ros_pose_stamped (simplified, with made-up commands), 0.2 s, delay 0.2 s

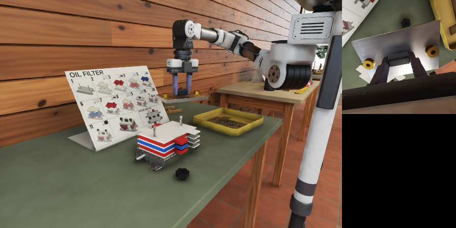R 572 154 191, 0 0 -100, -46 -89 0, 44. Base. Camera 96 832 346, 59 -76 -29, -79 -62 2
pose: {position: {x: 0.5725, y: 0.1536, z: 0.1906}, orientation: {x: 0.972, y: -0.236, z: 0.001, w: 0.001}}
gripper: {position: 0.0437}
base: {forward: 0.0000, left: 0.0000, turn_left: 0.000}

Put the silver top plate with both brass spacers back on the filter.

pose: {position: {x: 0.5418, y: 0.2400, z: 0.1980}, orientation: {x: 0.995, y: -0.097, z: 0.002, w: 0.001}}
gripper: {position: 0.0336}
